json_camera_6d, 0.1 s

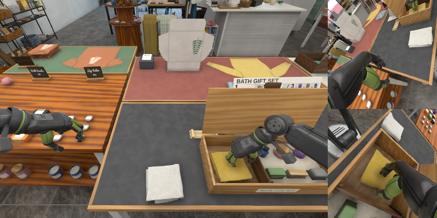R 320 217 619, 27 70 66, -96 20 18, 45, tips 15 19 124, 24 79 126, 6 78 126, -10 40 66, -22 39 60. L -303 109 485, 1 73 69, -70 49 -52, 41, tips 15 -19 124, 24 -75 126, 7 -74 125, -10 -40 66, -21 -39 60. Base. Head 0 43. Camera 638, 0 -73 -68
{"right": {"position": [0.320, 0.217, 0.619], "rotation": [0.002, 0.685, -0.728, -0.963, 0.198, 0.184], "gripper": 0.045, "thumb": [0.015, 0.019, 0.124], "index": [0.024, 0.079, 0.126], "middle": [0.006, 0.078, 0.126], "ring": [-0.010, 0.040, 0.066], "little": [-0.022, 0.039, 0.060]}, "left": {"position": [-0.303, 0.109, 0.485], "rotation": [0.713, 0.478, -0.514, -0.701, 0.492, -0.516], "gripper": 0.041, "thumb": [0.015, -0.019, 0.124], "index": [0.024, -0.075, 0.126], "middle": [0.007, -0.074, 0.125], "ring": [-0.010, -0.040, 0.066], "little": [-0.021, -0.039, 0.060]}, "base": [0.000, 0.000, 0.000], "head": [0.000, 0.750]}

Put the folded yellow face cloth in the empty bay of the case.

{"right": {"position": [0.313, 0.193, 0.597], "rotation": [0.000, 0.685, -0.729, -0.963, 0.197, 0.185], "gripper": 0.042, "thumb": [0.015, 0.018, 0.124], "index": [0.024, 0.075, 0.126], "middle": [0.006, 0.075, 0.126], "ring": [-0.010, 0.040, 0.066], "little": [-0.021, 0.039, 0.060]}, "left": {"position": [-0.303, 0.109, 0.485], "rotation": [0.713, 0.477, -0.514, -0.701, 0.492, -0.515], "gripper": 0.040, "thumb": [0.015, -0.019, 0.124], "index": [0.024, -0.075, 0.126], "middle": [0.007, -0.075, 0.125], "ring": [-0.010, -0.040, 0.065], "little": [-0.021, -0.039, 0.060]}, "base": [0.000, 0.000, 0.000], "head": [0.000, 0.749]}
